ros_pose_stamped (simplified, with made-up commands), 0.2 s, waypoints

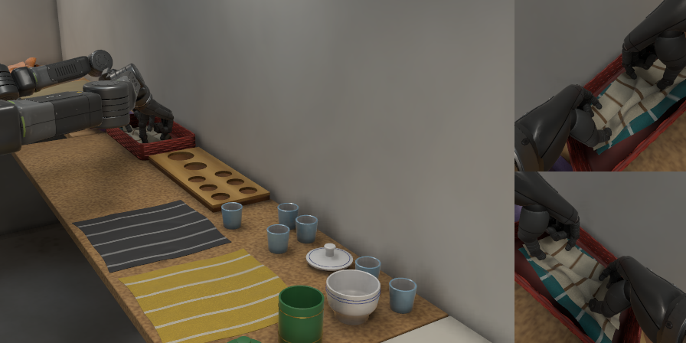R 710 69 27, 0 15 -99, 100 -4 -1, 27, tips 15 18 124, 15 76 125, 6 43 74, -10 40 66, -21 39 60. L 748 189 25, -9 -13 -99, -86 51 1, 27, tips 15 -18 124, 15 -76 125, 6 -44 75, -10 -40 66, -21 -39 60. Base. Camera -380 -1375 602, 68 65 -35, 69 -72 0
right_pose: {position: {x: 0.7101, y: 0.0694, z: 0.0275}, orientation: {x: -0.721, y: -0.689, z: -0.053, w: 0.056}}
right_gripper: {position: 0.0269}
right_thumb: {thumb_x: 0.0150, thumb_y: 0.0178, thumb_z: 0.1245}
right_index: {index_x: 0.0148, index_y: 0.0761, index_z: 0.1250}
right_middle: {middle_x: 0.0065, middle_y: 0.0432, middle_z: 0.0741}
right_ring: {ring_x: -0.0098, ring_y: 0.0404, ring_z: 0.0663}
right_little: {little_x: -0.0215, little_y: 0.0392, little_z: 0.0600}
left_pose: {position: {x: 0.7483, y: 0.1888, z: 0.0254}, orientation: {x: 0.495, y: -0.866, z: 0.035, w: 0.070}}
left_gripper: {position: 0.0274}
left_thumb: {thumb_x: 0.0150, thumb_y: -0.0176, thumb_z: 0.1239}
left_index: {index_x: 0.0151, index_y: -0.0763, index_z: 0.1254}
left_middle: {middle_x: 0.0060, middle_y: -0.0436, middle_z: 0.0745}
left_ring: {ring_x: -0.0099, ring_y: -0.0397, ring_z: 0.0662}
left_little: {little_x: -0.0213, little_y: -0.0392, little_z: 0.0597}
base: {forward: 0.0000, left: 0.0000, turn_left: 0.000}

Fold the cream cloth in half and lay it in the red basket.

right_pose: {position: {x: 0.7095, y: 0.0693, z: 0.0241}, orientation: {x: -0.721, y: -0.689, z: -0.053, w: 0.056}}
right_gripper: {position: 0.0268}
right_thumb: {thumb_x: 0.0152, thumb_y: 0.0180, thumb_z: 0.1245}
right_index: {index_x: 0.0147, index_y: 0.0762, index_z: 0.1250}
right_middle: {middle_x: 0.0057, middle_y: 0.0432, middle_z: 0.0737}
right_ring: {ring_x: -0.0101, ring_y: 0.0405, ring_z: 0.0662}
right_little: {little_x: -0.0211, little_y: 0.0392, little_z: 0.0594}
left_pose: {position: {x: 0.7484, y: 0.1886, z: 0.0228}, orientation: {x: 0.494, y: -0.866, z: 0.035, w: 0.070}}
left_thumb: {thumb_x: 0.0151, thumb_y: -0.0176, thumb_z: 0.1239}
left_index: {index_x: 0.0146, index_y: -0.0758, index_z: 0.1253}
left_middle: {middle_x: 0.0062, middle_y: -0.0435, middle_z: 0.0752}
left_ring: {ring_x: -0.0106, ring_y: -0.0402, ring_z: 0.0658}
left_little: {little_x: -0.0210, little_y: -0.0389, little_z: 0.0602}
